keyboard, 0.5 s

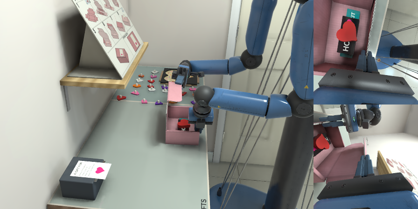R 99 515 1175, -24 -3 -97, 12 -99 0, 2. L 179 659 1031, 2 91 42, 100 1 -7, 7. Base. Camera 704, 0 47 88, 100 -1 0

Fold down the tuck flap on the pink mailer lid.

R> a3 f12 i1 j17 x1 L> x7
